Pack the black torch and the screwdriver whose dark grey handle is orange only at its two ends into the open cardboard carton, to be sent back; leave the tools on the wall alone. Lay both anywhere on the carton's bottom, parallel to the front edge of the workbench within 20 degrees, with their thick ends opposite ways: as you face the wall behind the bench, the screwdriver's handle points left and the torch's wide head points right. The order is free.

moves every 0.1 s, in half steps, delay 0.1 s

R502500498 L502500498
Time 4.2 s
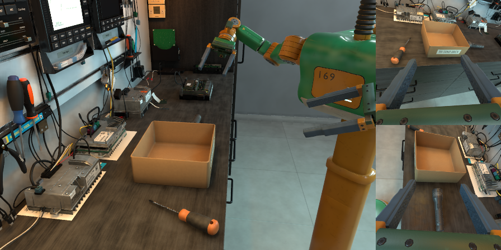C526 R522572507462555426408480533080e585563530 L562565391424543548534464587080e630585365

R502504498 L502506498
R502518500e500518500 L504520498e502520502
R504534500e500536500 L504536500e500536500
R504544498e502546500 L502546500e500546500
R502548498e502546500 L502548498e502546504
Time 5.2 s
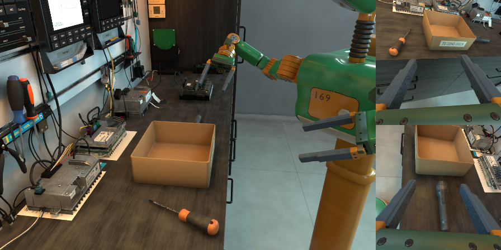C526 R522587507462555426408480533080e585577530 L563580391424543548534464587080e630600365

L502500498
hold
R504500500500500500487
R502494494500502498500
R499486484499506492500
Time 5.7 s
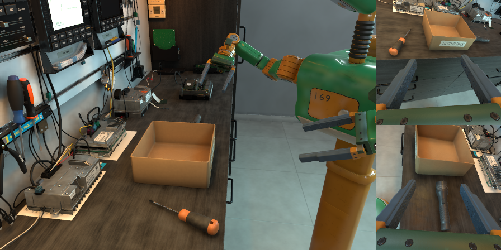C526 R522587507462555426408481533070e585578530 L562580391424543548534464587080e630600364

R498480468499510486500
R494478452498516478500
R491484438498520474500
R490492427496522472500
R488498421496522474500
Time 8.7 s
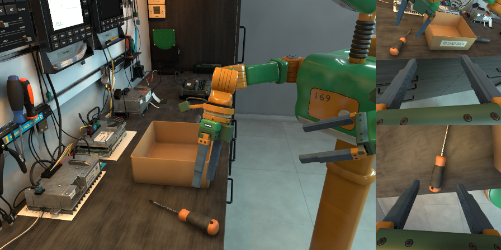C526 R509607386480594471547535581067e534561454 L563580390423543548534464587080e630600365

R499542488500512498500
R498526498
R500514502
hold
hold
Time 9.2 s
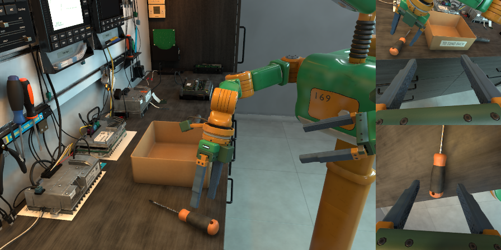C526 R509615382480594473554534577067e537565447 L563580390424543548534464587080e630600365

hold
hold
R502500506
R503500508
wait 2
R502498504500500500513
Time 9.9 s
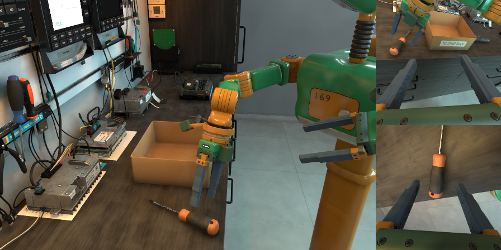C526 R509615383480594472554534577067e537565448 L563580390424543548534464587080e630600365

R502498504502496502500
R502500504504492506500
R502500502509486511500
R500498502513480517500
R500498504516476519500
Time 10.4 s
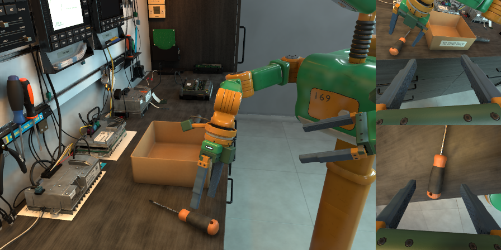C526 R509615383477594476545533583080e537565447 L563580390424543548534464587080e630600365

R502498504517476519500
R502498504517478519500
R500500504515478517500
R494510502515476517500
R488522499515478517492
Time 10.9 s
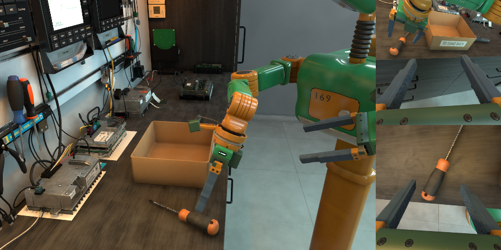C526 R509615383465592484520524595080e540563443 L563580390424543548534464587080e630600365

R484534497511482515500
R482538497509486511494
R484534499504492506500
R490526501
R494516502
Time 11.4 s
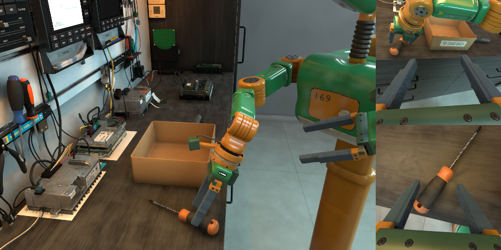C526 R504624381457590487505517598066e544567439 L563580390424543548534464587080e630600365

R498506502500500500486
R500504502
R500504504
hold
hold
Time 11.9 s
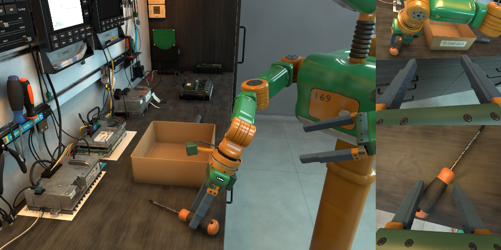C526 R503626381457590487505517598052e546569437 L563580390424543548534464587080e630600365

R502500504
hold
hold
R500498506500500500460
R500498506500500500460
R502500506498500500460
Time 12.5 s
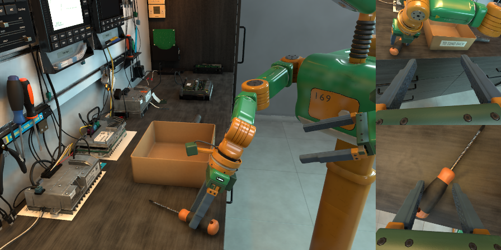C526 R503626381457590487505517598041e546569437 L563580390424543548534464587080e630600365

hold
R500502504500500500500
R500490504
R500474504
R502448504
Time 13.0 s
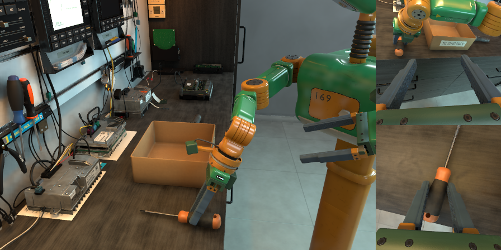C526 R503625381457589487505517598032e546568437 L563580390424543548534464587080e630600365

R503426508500504500500
R499414516498512500500
R494416527498520500500
R487430541496530502500
R484450551496536502500
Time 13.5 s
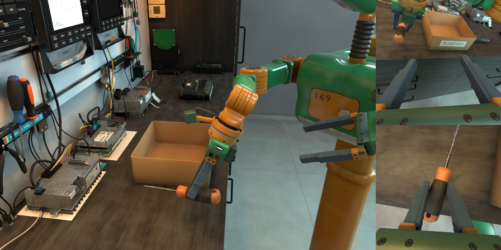C526 R502606383457589489513518598032e545558438 L563580390423543548535464587080e630600365

R481472560496538502500
R479490562498538502500
R479498564498540502500
R481500564498540502500
R483500562498538502500
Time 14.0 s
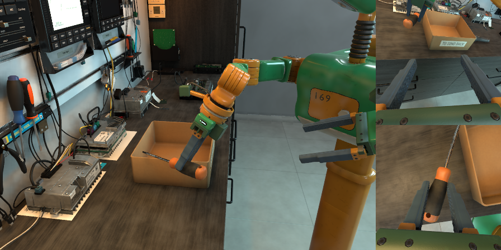C526 R496599398454589503546522586032e540555445 L563580390424543548535464587080e630600365

R483500562498538502500
R481500564498538502500
R483500562498538502500
R483500562498538504500
R483500562498538504500
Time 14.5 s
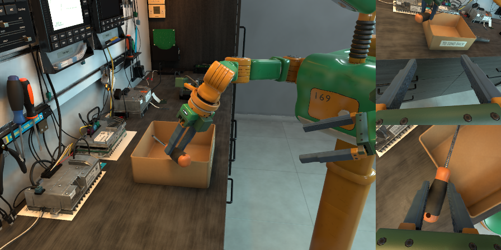C526 R491599414456588517573524564032e535555451 L563580390424543548534464587080e630600365

R483500562498538504500
R485498561498538504500
R485498559498538504500
R484498557500538504500
R486498553500538504500
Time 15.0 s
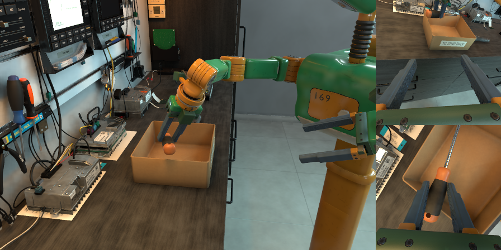C526 R485599430462587530590528533032e533555456 L563580390424543548534464587080e630600365

R492498547500536504500
R497500534500526504500
R500500520500516502500
R503498512500508502500
hold
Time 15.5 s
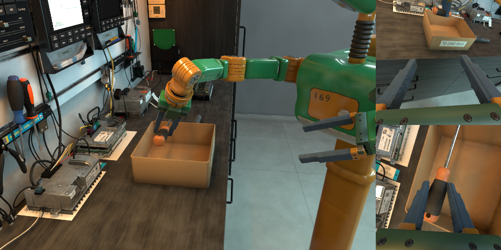C526 R482599440470587540595530506032e534555455 L562580390424543548534464587080e630600365

R504500504502500500500
hold
R504500502500500500500
hold
hold
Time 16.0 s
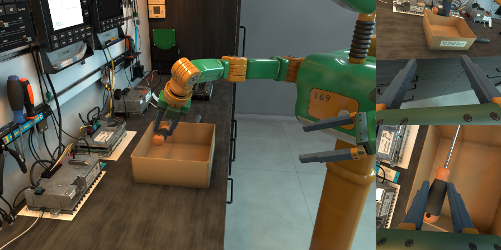C526 R482599441470586541595531505032e534555454 L563580390424543548534464587080e630600365

hold
R506500502
hold
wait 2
R504512504502496498500
R506526502506490496500
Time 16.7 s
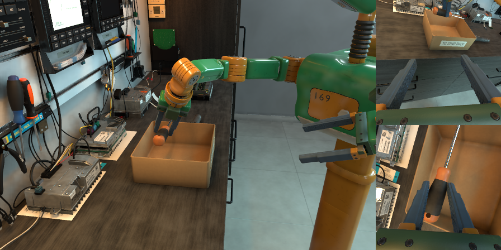C526 R482599441470586541595530506032e534555454 L563580390424543548534464587080e630600365

R508540501508484493500
R508550501510482493500
R506556504508488493500
R506558504504494496500
R504554502
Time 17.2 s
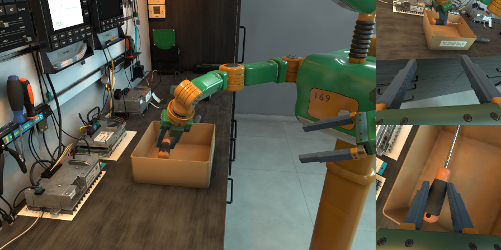C526 R483613441470585543595524519032e533562455 L563580390424543548534464587080e630600365

R504546502
R504536502
R504528504
R502518504
R502508502
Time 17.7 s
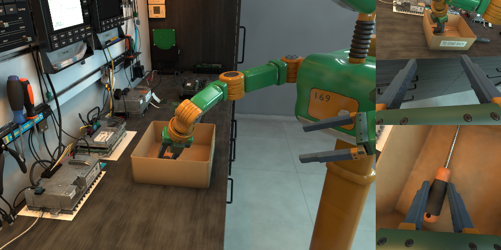C526 R483624441470585543595524520032e533568455 L563580390424543548534464587080e630600365

R504502502500498500500
R504500502500498500514
hold
hold
hold
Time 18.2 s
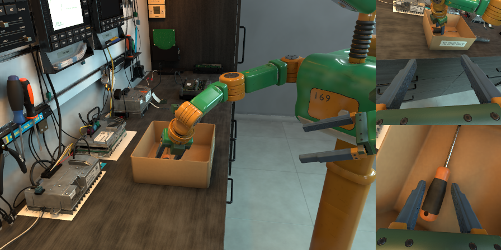C526 R483625440470585543595524520046e533568455 L563580390424543548534464587080e630600365

hold
hold
R504486504500500500504
R504470504500500500508
R504448504
R504430504
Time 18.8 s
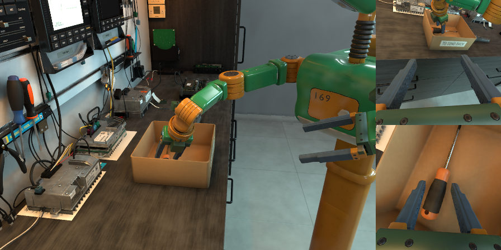C526 R483621441470585543595524521046e533567455 L563580390424543548534464587080e630600365

R507420513498504500500
R514422527496506500514
R522438548496508500500
R527458570494512498500e484468579
R533480590494516496500e491470597
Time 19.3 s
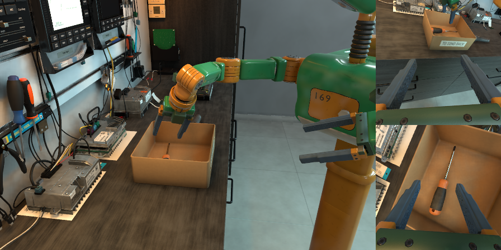C526 R485602446471586542595525517064e530558464 L563580390424543548535464587080e630600365

R540496601494516496500e500480606
R542502603494516494500e512482605
R542502603494516494500e524484598
R544502603496516494500e531496594
R544504601496516494500
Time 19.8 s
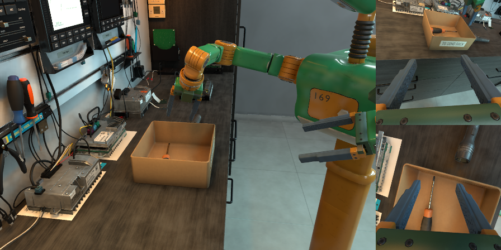C526 R495599472478590538597523502064e532551494 L562580391424543548535464587080e630600365

R544508601496516494500
R542516601496516494500
R539532591496516494500
R534546578498516496500
R524550554500512496500
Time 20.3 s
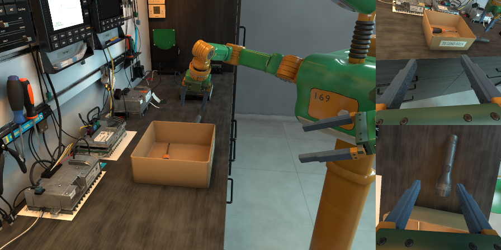C526 R505604499486593535597519487064e544560517 L562580391424543548535464587080e630600365

R517548533500508498500
R509536515
R504520506
R504508500
hold
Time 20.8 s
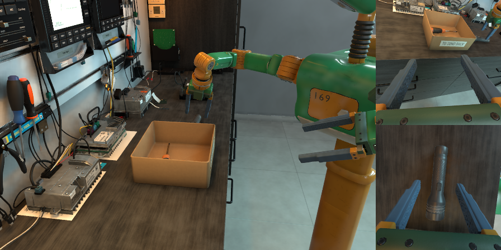C526 R508615507490593535597517481064e551564522 L562580391424543548534464587080e630600365

hold
hold
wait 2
R500498498
hold
hold
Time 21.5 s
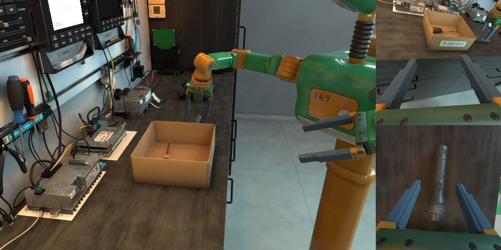C526 R508615507490593535597518481064e550564522 L562580391424543548534464587080e630600365

hold
R500512502
R498526504500500500491
R499534508
R497538512500500500491
R499536512
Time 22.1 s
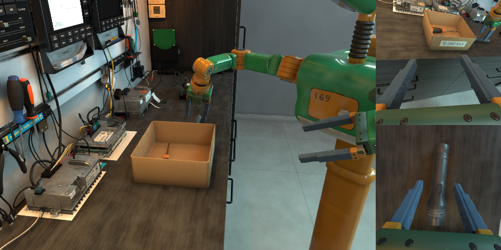C526 R507620508490593535597517481055e550565522 L562580391424543548534464587080e630600365

R501528510500498500493
R500518506
R500510504
hold
hold
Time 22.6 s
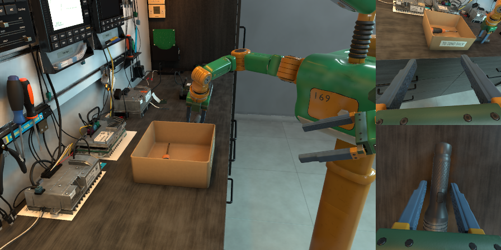C526 R507627510491593535597517481042e551565522 L562580391424543548534464587080e630600365

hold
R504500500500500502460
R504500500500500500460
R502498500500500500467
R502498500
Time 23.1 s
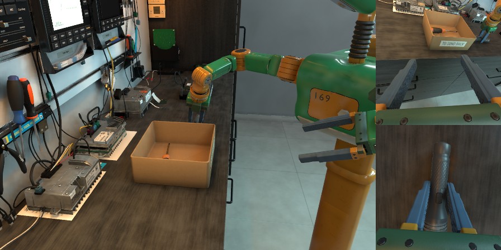C526 R507627510491593535597517481029e551565522 L562580391424543548534464587080e630600365

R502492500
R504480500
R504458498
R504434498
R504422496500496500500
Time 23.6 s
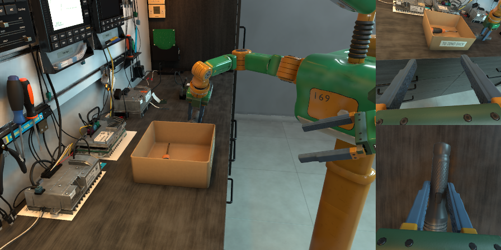C526 R507621510490593535597517481029e552565523 L562580391424543548534464587080e630600365

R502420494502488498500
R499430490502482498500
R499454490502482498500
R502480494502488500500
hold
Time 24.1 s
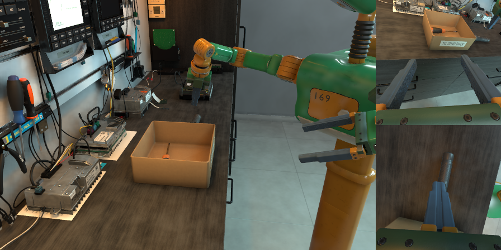C526 R506604508487593533598516494000e550563522 L562580391424543548534464587080e630600365

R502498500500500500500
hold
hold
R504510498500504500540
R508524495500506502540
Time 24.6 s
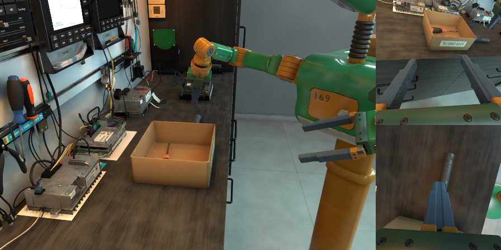C526 R506604508486593533598516494000e550563521 L562580391424543548534464587080e630600365

R510536493500510502540
R510542493500512500540
R508538493500512500524
R506530494500510502500
R506516496
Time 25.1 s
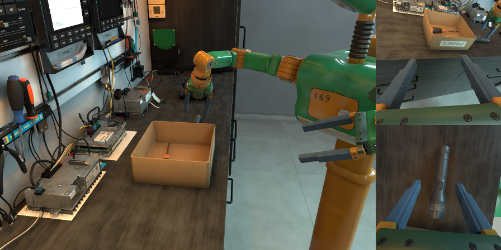C526 R508614507489593535597517484064e550564522 L562580391424543548534464587080e630600365

hold
hold
hold
R500510504
R499524508498500500491
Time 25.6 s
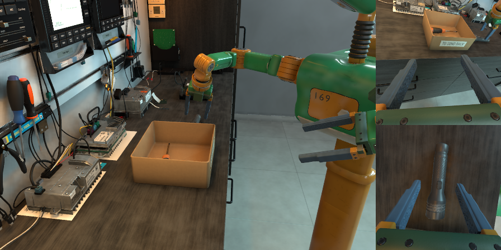C526 R508615506489593535597518483064e550564522 L562580391424543548534464587080e630600365

R499534512
R499540516500500500493
R499536514
R499526510500500502493
R500516506
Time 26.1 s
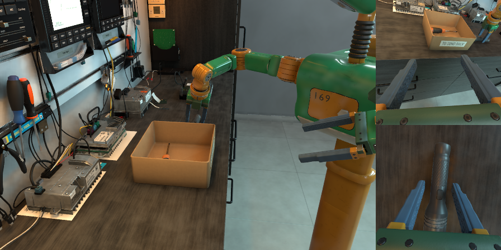C526 R507625510490593535597517483041e551564522 L562580391424543548534464587080e630600365

R500508502
R502504502
hold
hold
hold
R502498500500498500460
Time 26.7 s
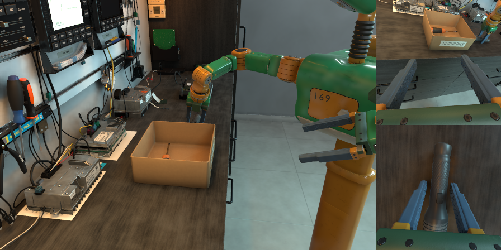C526 R506627511489593535597518483041e552565523 L562580391424543548534464587080e630600365

hold
R502498498500500500500
hold
R504492500
R504480500
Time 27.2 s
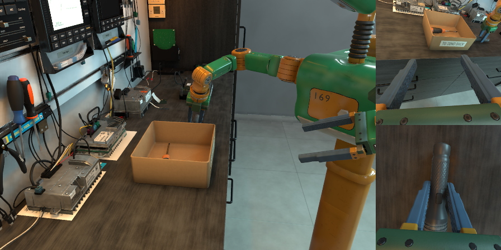C526 R506627511489593535597517483028e552565523 L562580391424543548534464587080e630600365

R504460500
R504434498
R502420496500494500500
R501414492500486498500
R501426488502480498500
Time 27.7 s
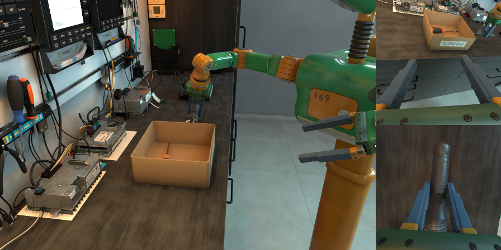C526 R506614510488593534597517485028e552564523 L562580391424543548534464587080e630600365

R499450486502478500500
R499466486500480500500
R499472484500478498500
R500482478502472498500e498486496
R500490474502466498500e500492496
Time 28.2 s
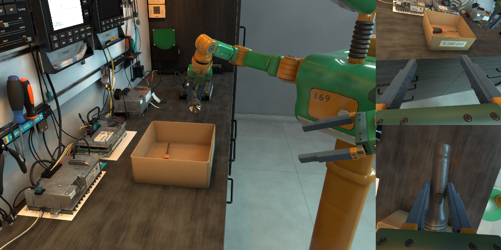C526 R505600507483593531599516505028e550561522 L562580391424543548534464587080e630600365

R498494472500462498500e500496498
R498498470500462498500
R500500470500464498500
R500500470500464498500
R498498470500464498500
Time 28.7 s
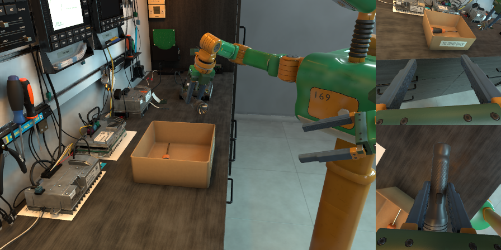C526 R504599499475594525591514539028e550560521 L562580391424543548534464587080e630600365

R500498470500462498500
R500498470502462498500
R500498470502464498500
R500498470500464498500
R500496470500462498500
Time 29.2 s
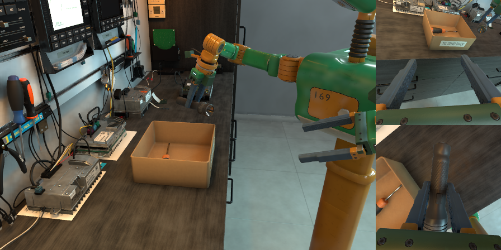C526 R503599491470594517572511568028e549560521 L562580391424543548534464587080e630600365

R500496470502462498500
R500498470502464500500
R502500470502464500500
R502498470502464498500
R502498472502462498500
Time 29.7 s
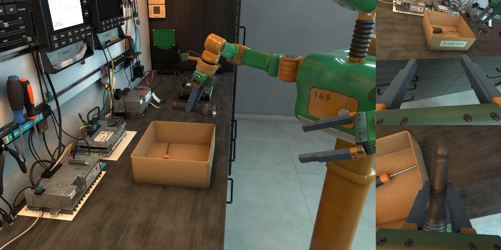C526 R502599483467594507544509590028e548560520 L562580391424543548534464587080e630600365

R500498472502462500500
R500498470502464500500
R502498470502464500500
R502498470502462500500
R502496470502462500500
